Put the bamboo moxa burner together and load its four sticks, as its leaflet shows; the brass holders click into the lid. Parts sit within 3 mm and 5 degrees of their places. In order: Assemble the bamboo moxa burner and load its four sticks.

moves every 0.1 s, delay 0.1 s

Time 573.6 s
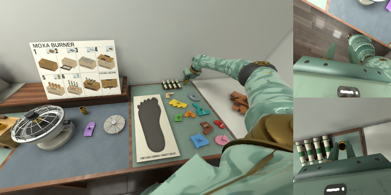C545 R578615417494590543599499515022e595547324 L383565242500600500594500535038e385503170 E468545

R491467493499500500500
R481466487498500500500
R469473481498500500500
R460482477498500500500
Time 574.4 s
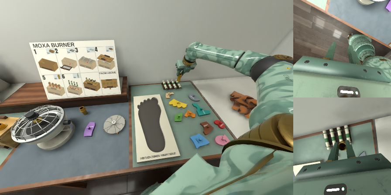C545 R556596403495592540599499515022e599540321 L383565242500600500594501535038e385503170 E468545

R454488473498500500500
R455487473497500500500
R455487473
R455488473498499500500
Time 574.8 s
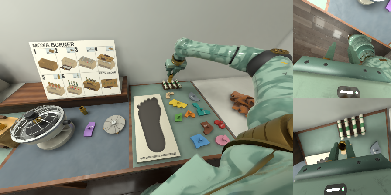C545 R536590392495593538599499514022e595537324 L383564242500600500594501535038e385503170 E468545

R455488474498499500500
R456488474498500500500
R456488474498500500500e470485512
R456487474498500500500
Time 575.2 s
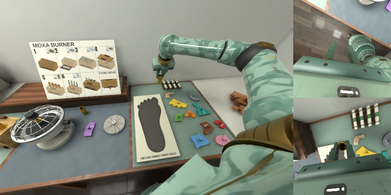C545 R517585380495593535599500515022e585533329 L383564242500600500594501535038e385503170 E468545

R457487474498500500500
R457488474498499500500
R456487474498499500500
R457487474498500500500
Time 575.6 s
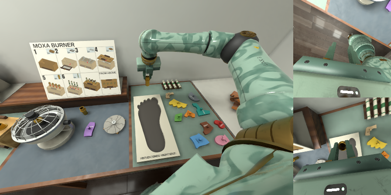C545 R497580369495594533599500515022e570527334 L383565242500600500594501535038e385503170 E468545

R456487474498500500500
R456487475
R457487475499500500500
R458486474498500500500
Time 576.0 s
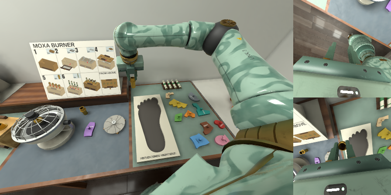C545 R477574358496595530599499515022e552520335 L383565242499600500594501535038e385503170 E468545

R457486474
R456485474499499501500
R457485474498499500500
R457485475498500500500
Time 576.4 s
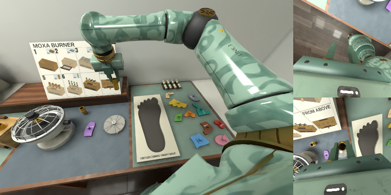C545 R458568346496596528599499515022e533515330 L383565242499600500594501535038e385503170 E468545

R457484475
R460485476499500501500
R468488480
R479491487
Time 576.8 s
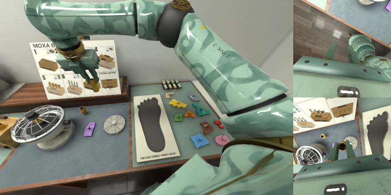C545 R440562335497597525599499515022e514511321 L383565242499600500594501535038e385503170 E468545

R490495494
R497498498
hold
hold
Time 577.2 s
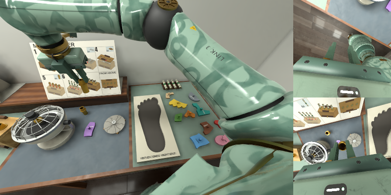C545 R434560331496597525599500515022e508511317 L383565242500600500594500535038e385503170 E468545

hold
hold
R501499501
hold
R501499500
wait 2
B501502500
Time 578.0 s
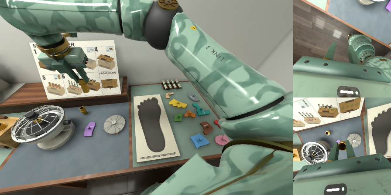C545 R434560332496597525599500515022e509511317 L383565242500600500594500535038e385503170 E468545

B503507500
B505514500
B509522500
B512530499
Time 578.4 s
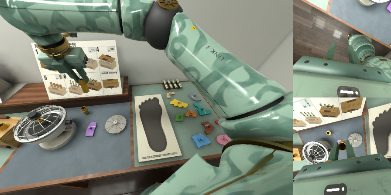C545 R434559332496597525599500515022e508511317 L383564242499600500594501535038e384503170 E468545

B514536499
B517542500
B519548500
B521553499
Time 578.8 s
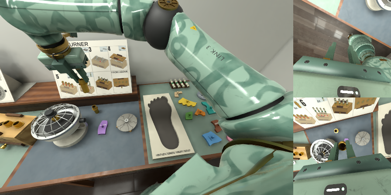C545 R434559332496597525599500515022e508511317 L383565242499600500594501535038e384503170 E468545

B523558499
B523560499
B525563499
B525564499
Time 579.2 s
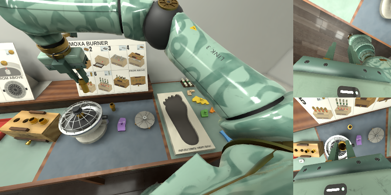C545 R434560332496597525599500515022e508511317 L383565242500600500594501535038e385503170 E468545

B525565499
B525564499
B525563499
B524560499
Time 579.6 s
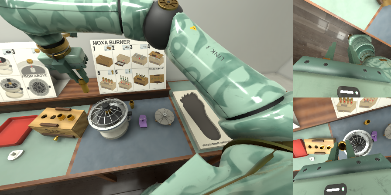C545 R434560332496597525599500515022e509511317 L383565242500600500594500535038e385503170 E468545

B522556500
B521553500
B519546499
B516542499
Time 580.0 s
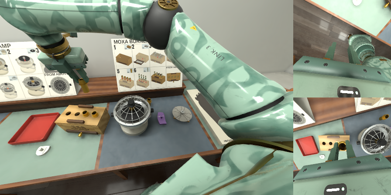C545 R434560332496597525599500515022e509511317 L383565242500600500594500535038e385503171 E468545

B513535500
B512529500
B509521500
B505513500
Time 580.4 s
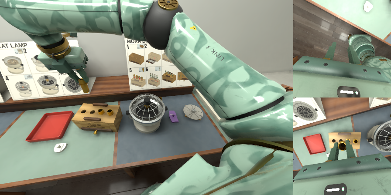C545 R434560332496597525599500515022e509511317 L383565243500600500594500535038e385503171 E468545

hold
hold
hold
hold
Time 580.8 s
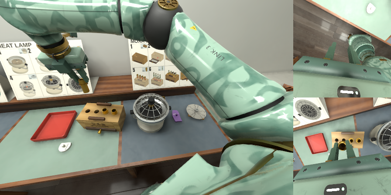C545 R434560332496597525599500515022e508511317 L383565242500600500594500535038e385503170 E468545

hold
hold
hold
hold
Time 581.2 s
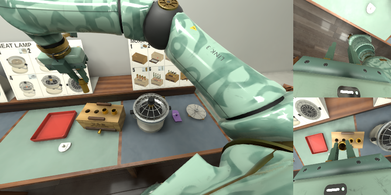C545 R434560332496597525599500515022e509511317 L383565242500600500594500535038e385503170 E468545

hold
R500511499
R499523499
R499535499
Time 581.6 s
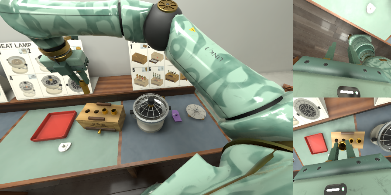C545 R434563331496597525599500515022e508512317 L383565242500600500594500535038e385503170 E468545

R498541499
R498544499
R499542498
R499533498
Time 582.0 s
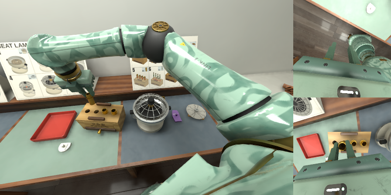C545 R433581331496597525599500515022e507521320 L383565242500600500594500535038e385503170 E468545

R499522499500501500500
R500510499
hold
hold
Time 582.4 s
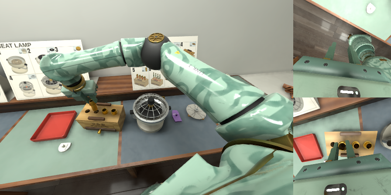C545 R432590331497597525599500514022e506527321 L383565242500600500594500535038e385503170 E468545

R502504498499500500500
R502508496
R501507497
R501504499501500500500
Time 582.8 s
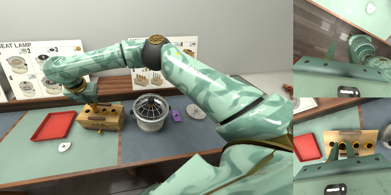C545 R433592330497597524599500514022e507528321 L383565242500600500594500535038e385503170 E468545

R501502499505500501500
R501501498510500501500
R501501496513500501500
R501502495513500502500
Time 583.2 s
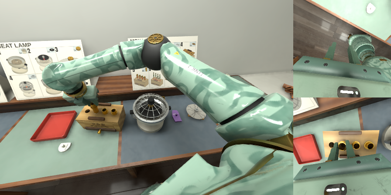C545 R433593329496594534599500514022e506527321 L383565242500600500594500535038e385503170 E468545

R501507497508500501500
R501511499
R500514500
R500514500
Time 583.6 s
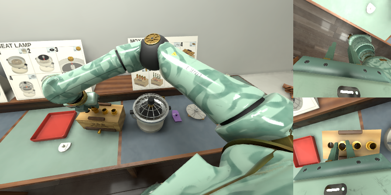C545 R433597328494590543599500514022e505526320 L383565242500600500594500535038e385503170 E468545

R501513500
R501511500
R500509501
R500510501
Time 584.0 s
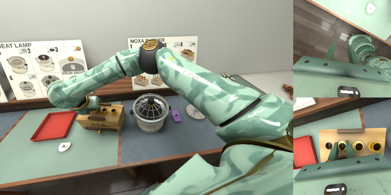C545 R433602328494590543599500514022e504530320 L383565243500600500594500535038e385503171 E468545

hold
hold
R501505501
R501501501
R501500500
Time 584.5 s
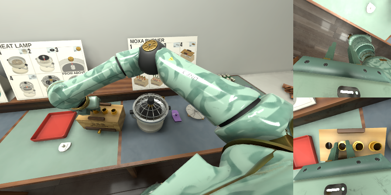C545 R433602328494590544599500514022e504530320 L383565243500600500594500535038e385503171 E468545

hold
hold
R501500500499500500513
hold
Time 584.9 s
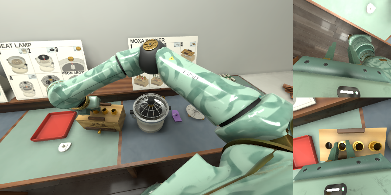C545 R433602328494590543599500514022e504530320 L383565242500600500594500535038e385503170 E468545

hold
R500499500
R500497500
R501487500
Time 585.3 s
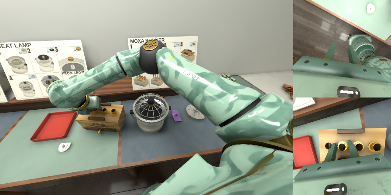C545 R433602328494590543599500514035e504530320 L383565242500600500594500535038e385503170 E468545

R505477502500499500500
R519478512500496500500
R533485523500494500500
R541489528500493500500
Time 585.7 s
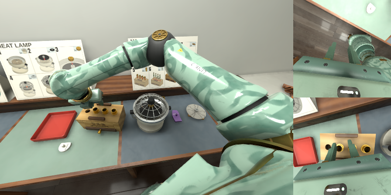C545 R439594332492590543598500518035e509525323 L383565242500600500594500535038e385503171 E468545

R543490528500492500500
R541489526500489500500
R542489526500487500500
R543490526500486499500
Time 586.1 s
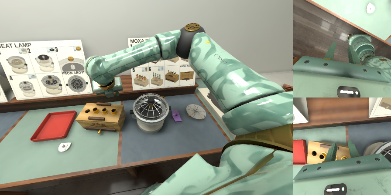C545 R457589344485590541595500533035e532523333 L383565242500600500594500535038e385503170 E468545

R542490525500485499500
R542490524500484500500
R542490523500483500497
R542493521500483500500
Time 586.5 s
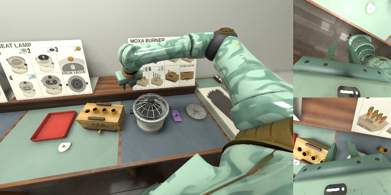C545 R475584356476590537584500554034e558526336 L383565242500600500594500535038e385503170 E468545

R542496519500483500500
R541501516500482499500
R541506513500482499500
R539513508500483500500
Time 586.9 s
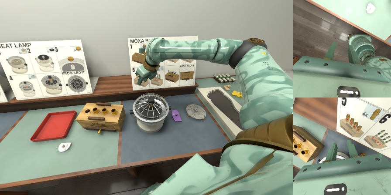C545 R494584364467590529566500575032e580532331 L383565242500600500594500535038e385503170 E468545

R538518504500482500500
R537523499500482500500
R536528496500483500500
R534532493500483500500
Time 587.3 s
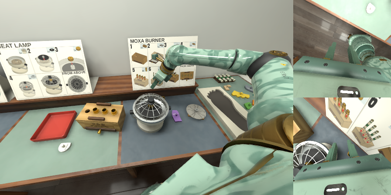C545 R511593365460590519544501590032e596538324 L383565242500600500594500535038e385503170 E468545

R531533491500484500500
R525529491500487500500
R517520493500491500500
R508509497
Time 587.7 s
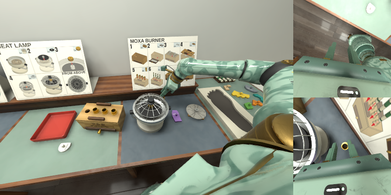C545 R523606361457590510524501597032e605542316 L383565242500600500594500535038e385503170 E468545

R503502499
hold
R500499500500499500500
hold
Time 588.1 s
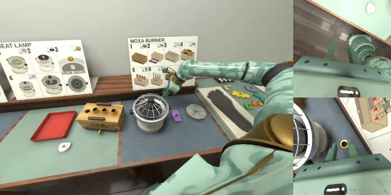C545 R524607361457590509522501598032e606543315 L383565242500600500594500535038e385503170 E468545

hold
R500500499
hold
R500505501
R499514504501500500500
R499519505
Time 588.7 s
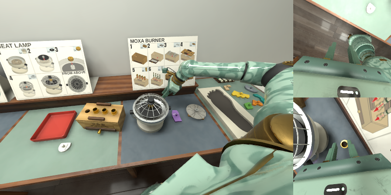C545 R524608361457590509521501598032e606543316 L383565242500600500594500535038e385503170 E468545

R499518503
R500512500
hold
hold
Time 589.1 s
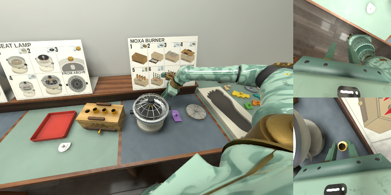C545 R524616363457590509521500598032e604545317 L383565242500600500594500535038e385503170 E468545

hold
R500500500500501499468
hold
R500499499500500500500
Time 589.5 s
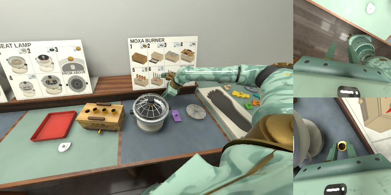C545 R524616363458590510522500598022e604545317 L383565242500600500594500535038e385503170 E468545

hold
hold
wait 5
R499487500e499494501
R499473502
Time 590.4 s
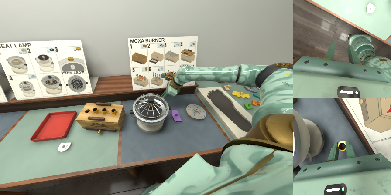C545 R524616362458590509521500598022e604545317 L383565242500600500594500535038e385503170 E468545

R499461504500500498500
R498453505499500497500
R495449506499500497500
R491451505499499497500
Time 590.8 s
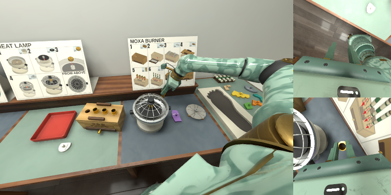C545 R523600364459591509522500598022e604541317 L383565242500600500594500535038e385503170 E468545

R480455502499499496500
R467464498499500496500e471483521
R456477494e466484522
R451489490500500498500
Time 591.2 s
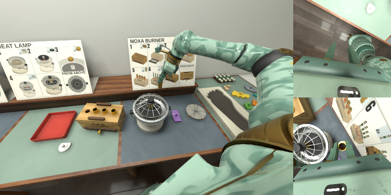C545 R514581365464593508521500598022e596535323 L383565242499600500594501535038e385503170 E468545

R450495489500500498500
R449497488500500499500
R449499488500500499500
R450499488500500499500
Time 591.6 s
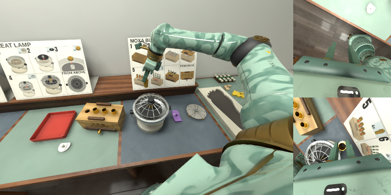C545 R492577360467594507521500598022e579530332 L383564242499600500594501535038e385503170 E468545

R450499489500500499500
R449498489500500499500
R449498488500500499500e450493502
R449499488500500499500e449492498
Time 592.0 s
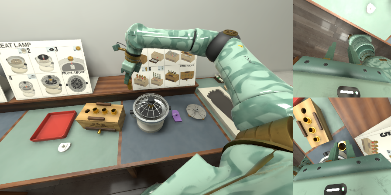C545 R470577355470595507521500598022e557527336 L383564242499600500594501535038e385503170 E468545

R450499489500500499500
R449499489500500499500
R449500487
R451503484500500499500
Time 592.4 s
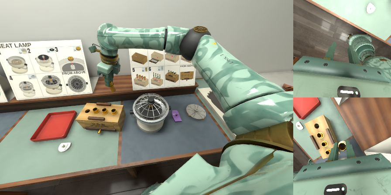C545 R447577350473596506521500598022e534525333 L383565242499600500594501535038e385503170 E468545

R455507479
R458513473500500499500
R465518469
R472521467500500500500
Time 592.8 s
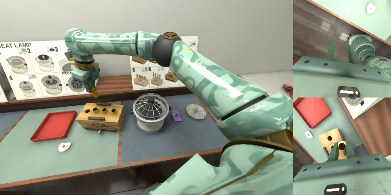C545 R427581341475597505521500598022e513528325 L383565242499600500594501535038e385503170 E468545

R482519472500500500500e481504488
R490514480e489504493
R496507489e495504498
Re499501500
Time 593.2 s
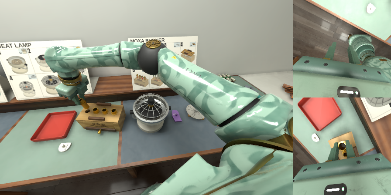C545 R418589329476597505521500598022e504531320 L383565242500600500594500535038e385503170 E468545

hold
hold
R500504500499500500500
R500508500
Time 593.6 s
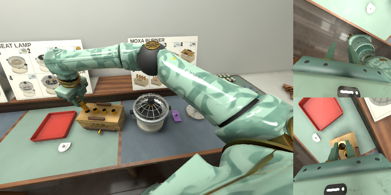C545 R418590328475597505521500598022e504531320 L383565242500600500594500535038e385503170 E468545

R500508500
R500505500
R501503500501500505500
R503502500502500510500
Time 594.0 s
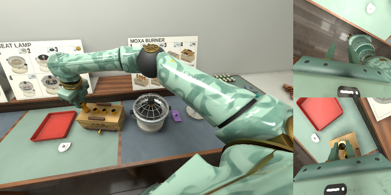C545 R418593328476597504521501598022e503533320 L383565242500600500594500535038e385503170 E468545

R505501499502500512500
R505502499502500512500
R504507499502500508500
R502511499
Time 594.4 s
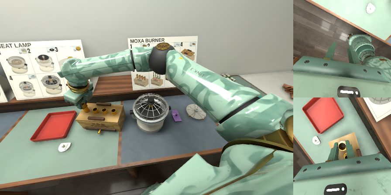C545 R419594328460591508521501598022e513534326 L383565242500600500594500535038e385503170 E468545

R500514499
R500514499
R501512500
R500510500
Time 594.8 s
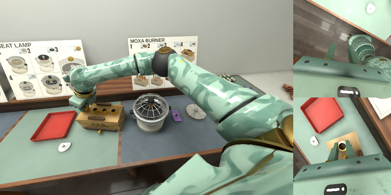C545 R419600327458590508521501598022e514537327 L383565242500600500594500535038e385503170 E468545

R500509500
R499509500
R499510500
R499508500499500499500
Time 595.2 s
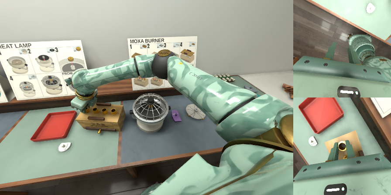C545 R419602328457590509521501598022e514539328 L383565243499600500594501535038e384503171 E468545

R500504500
R500500500
R500499500
hold
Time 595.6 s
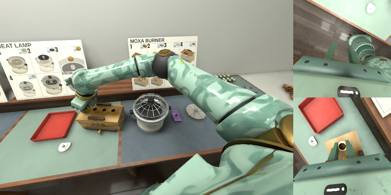C545 R420602327457590509521501598022e515539328 L383565242500600500594500535038e385503170 E468545

hold
hold
R500499500500500500513
hold
